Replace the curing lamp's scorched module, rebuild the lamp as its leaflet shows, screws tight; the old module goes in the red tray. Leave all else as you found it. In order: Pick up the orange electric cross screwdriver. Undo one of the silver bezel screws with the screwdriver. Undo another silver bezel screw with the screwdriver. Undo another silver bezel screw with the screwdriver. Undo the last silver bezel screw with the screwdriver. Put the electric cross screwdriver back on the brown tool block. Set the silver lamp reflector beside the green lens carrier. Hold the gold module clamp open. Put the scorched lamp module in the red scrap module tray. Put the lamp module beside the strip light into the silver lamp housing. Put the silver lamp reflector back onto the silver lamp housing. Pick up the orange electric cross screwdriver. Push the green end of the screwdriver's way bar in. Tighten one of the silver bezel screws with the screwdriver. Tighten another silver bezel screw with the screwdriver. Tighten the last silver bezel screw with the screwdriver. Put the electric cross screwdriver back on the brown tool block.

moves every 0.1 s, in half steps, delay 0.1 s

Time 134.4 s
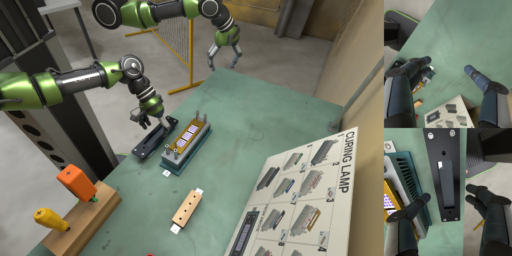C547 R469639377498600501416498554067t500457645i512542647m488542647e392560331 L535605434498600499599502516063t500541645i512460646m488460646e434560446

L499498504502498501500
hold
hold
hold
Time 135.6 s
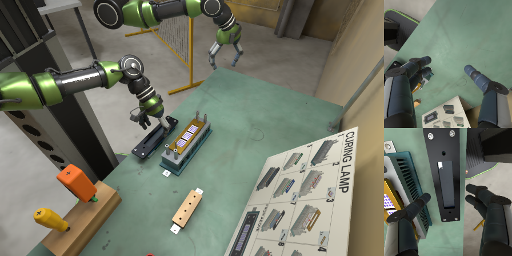C547 R469638377498600501416498554067t500457645i512542647m488542647e392560331 L535605435498600500599502517063t500541645i512460646m488460646e434560445

R498538499
R498560499
R497568501
R497562501
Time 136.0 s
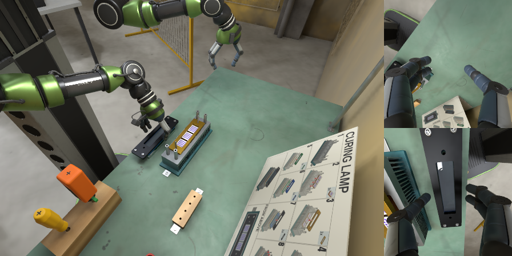C547 R469646377498600501416498554067t500457645i512542647m488542647e394560333 L535605435498600500599502517063t500541645i512460646m488460646e434560445

R497548501
R498528499
hold
R498504499
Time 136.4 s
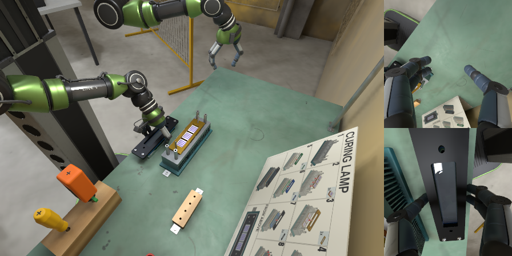C547 R469652377498600501416498554067t500457645i512542647m488542647e396560334 L535605435498600500599502517063t500541645i512460646m488460646e434560445

hold
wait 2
Rt500509500i500492500m500492500
Rt500512500i500488500m500488500
Rt500512500i500488500m500488500
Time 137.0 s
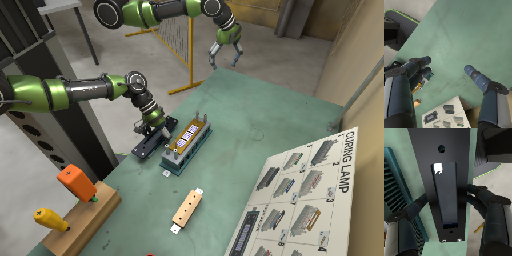C547 R469652377498600501416498554060t500461645i512539647m488539647e396560334 L535605435498600500599502517063t500541645i512460646m488460646e434560445

Rt500505499i500496499m500496499
Rt500513497i500492498m500492498
Rt500522493i500485496m500485496
Rt500523493i500483496m500483496
Rt500525493i500481496m500481496
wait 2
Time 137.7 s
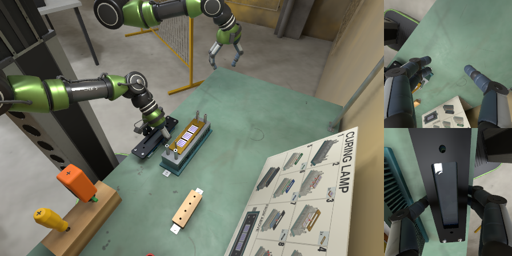C547 R469652377498600501416498554050t500467645i512534646m488534646e396560334 L535605435498600500599502517063t500541645i512460646m488460646e434560445

R497484501
R497470501
R499446502
R500430500
R498420499
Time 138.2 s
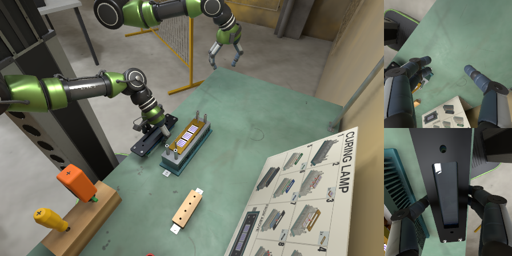C547 R469647377498600501416498554050t500467645i512534647m488534646e394560333 L535605435498600500599502517063t500541645i512460646m488460646e434560445

R498424499
R498444499
hold
hold
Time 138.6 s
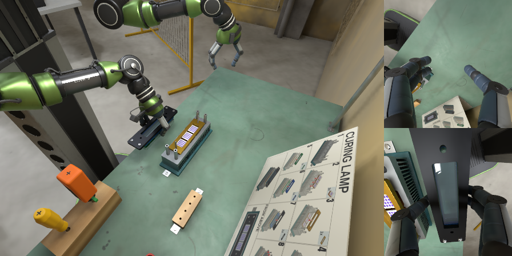C547 R469638377498600501416498554050t500467645i512534647m488534646e392560331 L535605435498600500599502517063t500541645i512460646m488460646e434560445

hold
hold
R497472501
R499448502
R504420499
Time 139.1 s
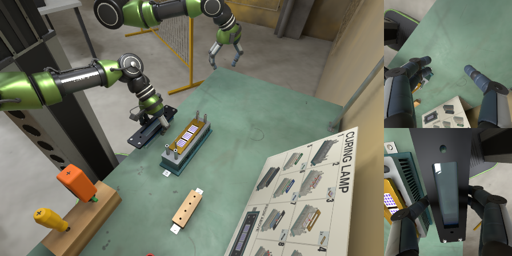C547 R469636377498600501416498554050t500467645i512534647m488534646e391560330 L535605435498600500599502517063t500541645i512460646m488460646e434560445

R517406495
R538414488
R563432482
R591456477
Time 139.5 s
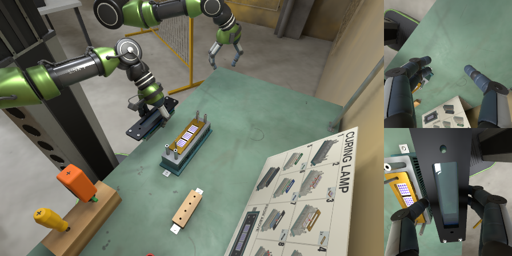C547 R472623376498600501416498554050t500467645i512534647m488534646e392560332 L535605435498600500599502517063t500541645i512460646m488460646e434560445

R611474473
R616488471
R608492470
R584496476
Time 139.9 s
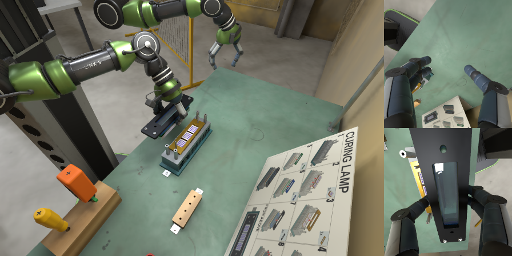C547 R489620372497600501416497554050t500467645i512534647m488534646e401560339 L535605435498600500599502517063t500541645i512460646m488460646e434560445

R557498484
R531504490
R515508495
hold
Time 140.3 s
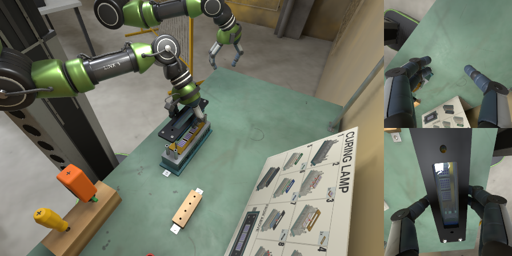C547 R498621369498600501416497554050t500467645i512534647m488534646e407560342 L535605435498600500599502517063t500541645i512460646m488460646e434560445

R503502499
hold
hold
hold
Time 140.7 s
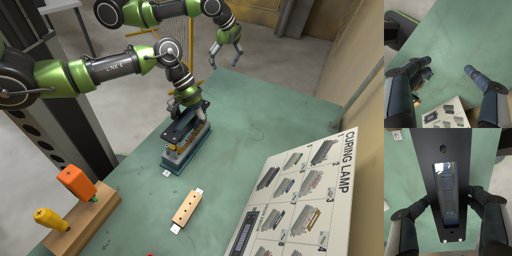C547 R499622369498600501416498554050t500467645i512534647m488534646e407560342 L535605435498600500599502517063t500541645i512460646m488460646e434560445

Rt500523494i500480495m500480495
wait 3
R498496499
R498500499
R498504499501500498500
R498506499
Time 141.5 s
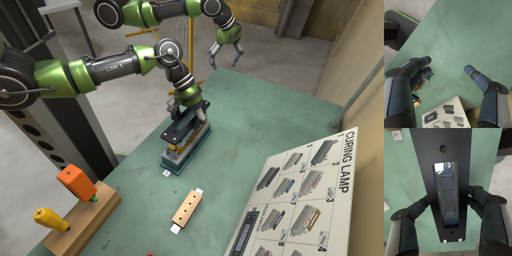C547 R499622369498600501416498554050t500467645i512534647m488534646e407560342 L535605435498600500599502517063t500541645i512460646m488460646e434560445

R498508499
R498510499
R498510499
R498510499
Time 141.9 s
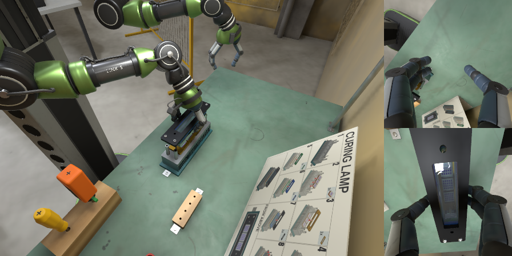C547 R499624369499600501416498554050t500467645i512534647m488534646e407560342 L535605435498600500599502517063t500541645i512460646m488460646e434560445

R498510499
R498510499
R498510499
R498510499
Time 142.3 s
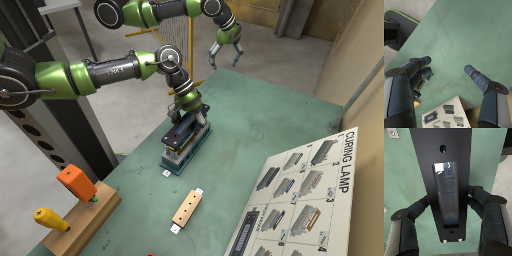C547 R499627369499600501416498554050t500467645i512534647m488534646e407560342 L535605435498600500599502517063t500541645i512460646m488460646e434560445

R498510499
R498510499
R497510501
R497510501
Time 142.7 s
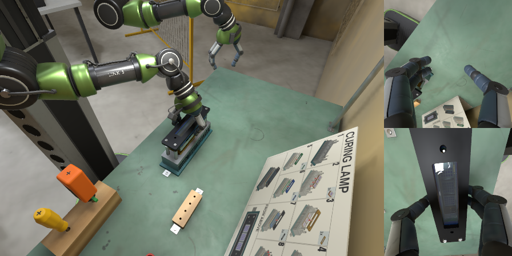C547 R499629369499600501416498554050t500467645i512534647m488534646e407560342 L535605435498600500599502517063t500541645i512460646m488460646e434560445

R497510501
R498510499
R498510499
R498510499
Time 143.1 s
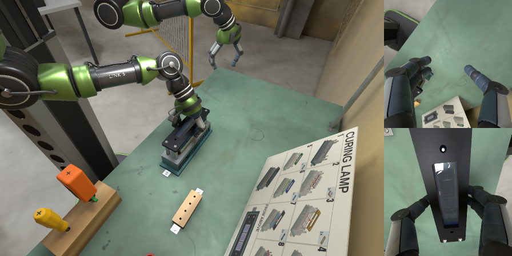C547 R499632369499600501416498554050t500467645i512534647m488534646e408560342 L535605435498600500599502517063t500541645i512460646m488460646e434560445

R498506499
R498502499
hold
hold
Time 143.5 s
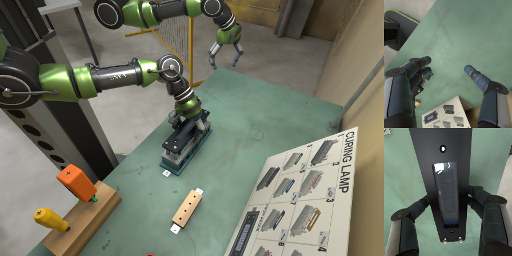C547 R499633369499600501416498554050t500467645i512534647m488534646e408560342 L535605435498600500599502517063t500541645i512460646m488460646e434560445

hold
R498500499t500512498i500490498m500490498
Rt500501500i500500501m500500501
Rt500499500i500502500m500502500
Rt500498500i500503500m500503500
Rt500497500i500503500m500503500
Rt500493500i500506500m500506500
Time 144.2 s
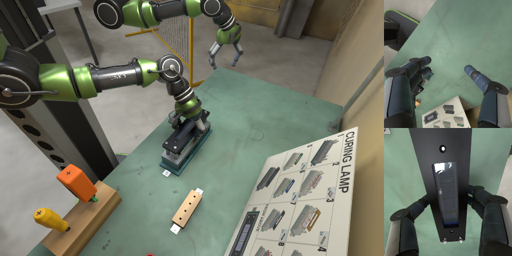C547 R499633369499600501416498554055t500464645i512537647m488537647e408560342 L535605435498600500599502517063t500541645i512460646m488460646e434560445

Rt500493500m500505500
hold
hold
hold
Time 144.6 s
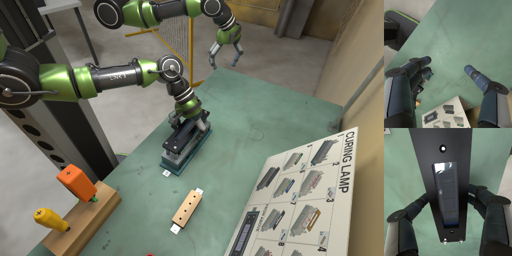C547 R499633369499600501416498554067t500457645i512542647m488542647e408560342 L535605435498600500599502517063t500541645i512460646m488460646e434560445

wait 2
R497472501t500505501i500495500m500495500
R496442501
R494402498t500505500i500495500m500495500
R487376494t500501500i500499500m500499500
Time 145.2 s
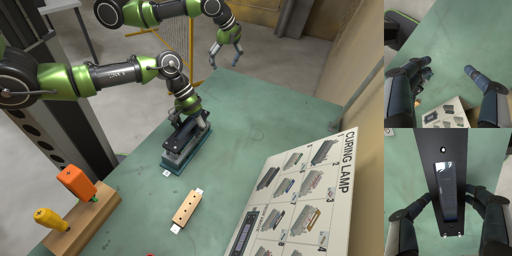C547 R499627369499600501416498554059t500462646i512538647m488538647e407560342 L535605435498600500599502517063t500541645i512460646m488460646e434560445

R472366477t500507499i500495499m500495499
R451368459t500502500i500498500m500498500
R431378442t500506499i500495499m500495499
R417388429t500498500i500500501m500500501
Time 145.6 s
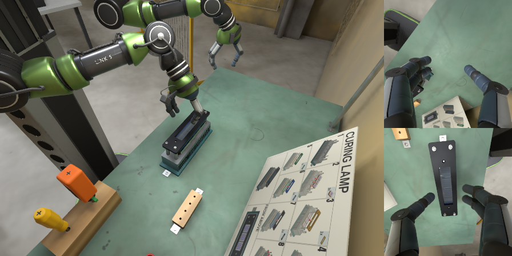C547 R494606364499600501416499554052t500466645i512535646m488534646e400560339 L535605435498600500599502517063t500541645i512460646m488460646e434560445

R407400421499502502500i500501500
R399414412499510502500i500501500
R394432408499530502500
R391450407497550501500
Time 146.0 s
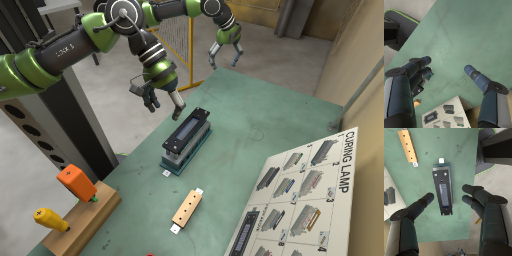C547 R479592351499600502418498558054t500464645i512535646m488535647e387559334 L535605435498600500599502517063t500541645i512460646m488460646e434560445

R392468407497568501500
R397482411497576501500
R406492418497582501500
R412496425497582501500
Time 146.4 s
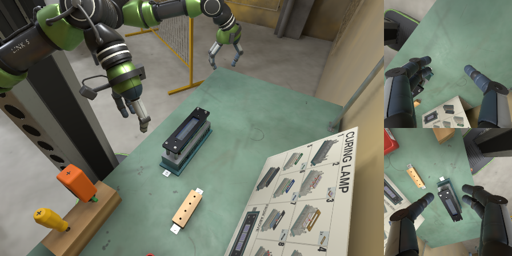C547 R464588337500600502445498583054t500464645i512535646m488535647e374556333 L535605435498600500599502517063t500541645i512460646m488460646e434560445

R417498429497584501500
R420500432497584501500
R422500433497584501500
R422502433497582501500
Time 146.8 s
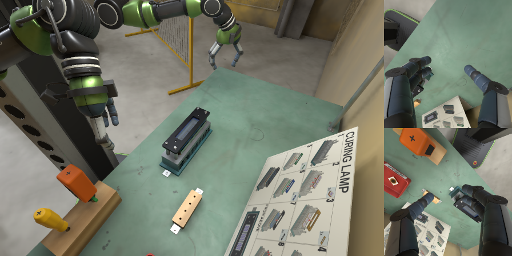C547 R452588327500600502486498599054t500464645i512535646m488535647e366554336 L535605435498600500599502517063t500541645i512460646m488460646e434560445

R419500429497582501500
R417500429497580501500
R421504434497570501500
R432510445497556501500
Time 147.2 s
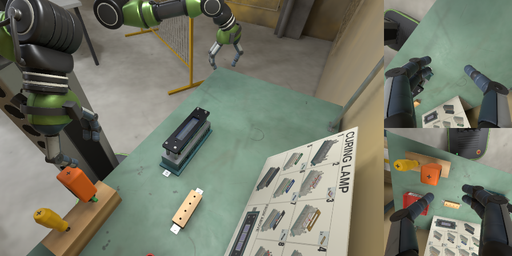C547 R441588317500600501524499597054t500464645i512535646m488535647e362552343 L535605435498600500599502517063t500541645i512460646m488460646e434560445

R449522459497542501500
R467532474497530501500
R481530487497520501500
hold
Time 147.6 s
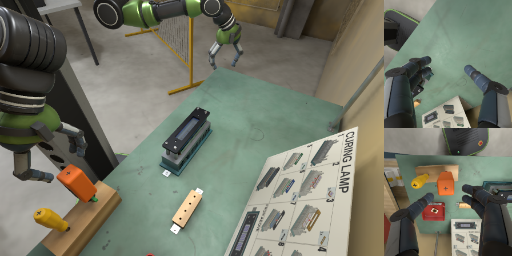C547 R434592310500600500547500588054t500464645i512535646m488535647e361550353 L535605435498600500599502517063t500541645i512460646m488460646e434560445

hold
hold
hold
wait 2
R500522500502500501500
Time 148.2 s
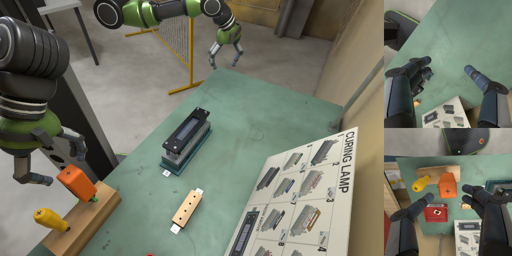C547 R433593310500600500549500587054t500464645i512535646m488535647e361550353 L535605435498600500599502517063t500541645i512460646m488460646e434560445

R503546499501500503500
R503576499
R500596500
R497606501
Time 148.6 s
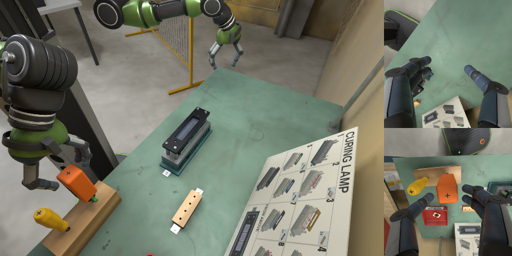C547 R434603310498600500549501587054t500464645i512535646m488535647e361551352 L535605435498600500599502517063t500541645i512460646m488460646e434560445

R496606501
R496592501
R496572501
R497544501
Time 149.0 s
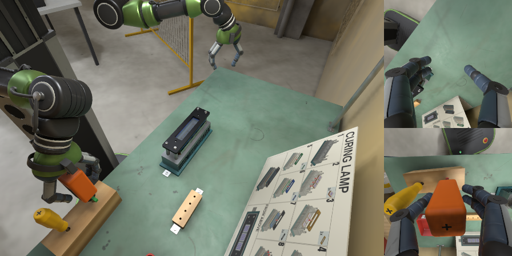C547 R433618310498600500548501587054t500464645i512535646m488535647e362551352 L535605435498600500599502517063t500541645i512460646m488460646e434560445

R497522501
hold
hold
hold
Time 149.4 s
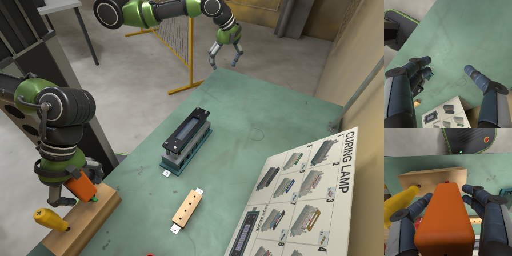C547 R433621310499600500549500587054t500464645i512535646m488535647e362551352 L535605435498600500599502517063t500541645i512460646m488460646e434560445

Rt500504500i500496500m500495499
Rt500505500i500495500
Rm500494499
Rt500505500i500495500m500495500
Rt500505500i500495500m500496500
Rt500505500i500495500m500496500
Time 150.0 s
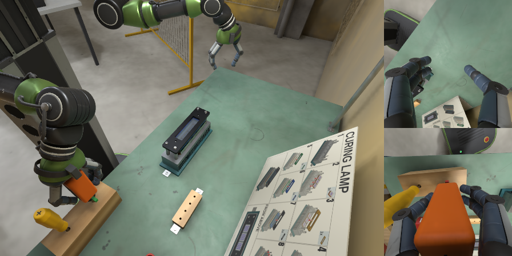C547 R433621310499600500549500587042t500470645i512529646m488528646e362551352 L535605435498600500599502517063t500541645i512460646m488460646e434560445

Rt500501500i500495500m500501500
Rt500504499i500497499m500497499
Rt500514496i500490498m500490498
Rt500523492i500484495m500483495
Rt500523491i500482494m500482495
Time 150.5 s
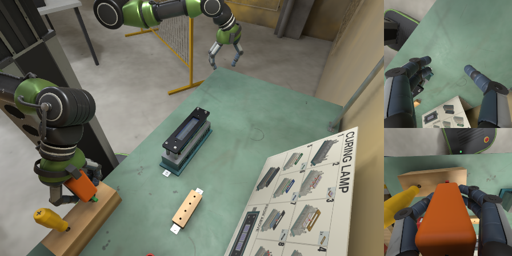C547 R433621310499600500549500587037t500473645i512527647m488527646e362551352 L535605435498600500599502517063t500541645i512460646m488460646e434560445

Rt500523492i500481494m500481495
Rt500522492
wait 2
R498474499 Lt500508500i500492500m500492500
R498446499 Lt500512500i500488500m500488500
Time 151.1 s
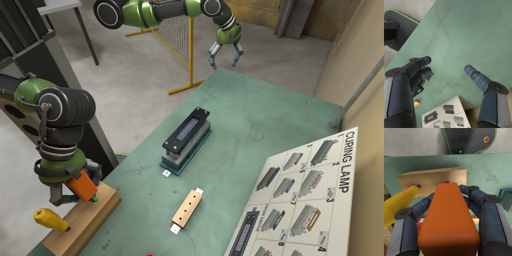C547 R433620310499600500549500587036t500474644i512527646m488527646e362551352 L535605435498600500599502517066t500542645i512459646m488459646e434560445

R498414499
R497392501
R499386502 Li500497500
R502390505
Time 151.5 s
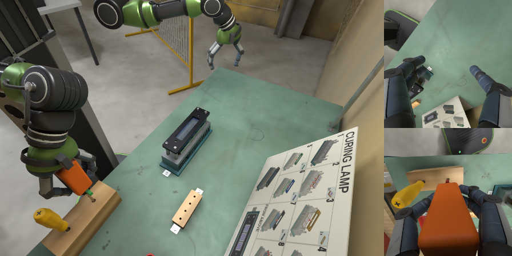C547 R434606310499600500549500587036t500474644i512527646m488527646e361550353 L535605435498600500599502517086t500552645i512449646m488449646e434560445

R516410514500490500500
R531434526500476500500
R558456541500450500500
R578468555500428500500 L494498498498500499500
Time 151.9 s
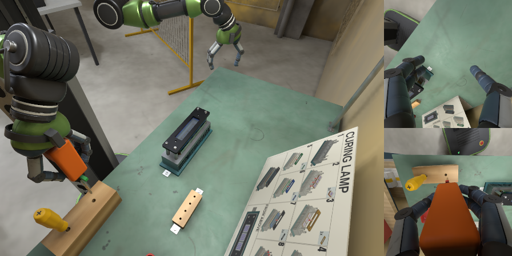C547 R438594313499600500539501592036t500474644i512527646m488527646e362551348 L535605435498600500599502517087t500552645i512448647m488449646e434560445

R588476563502412501500 L480496485494500498500
R588480564503404499500 L461492465489498496500
R584482563503400499500 L434490441479498493500
R580482562501396498500 L414484424468496489500
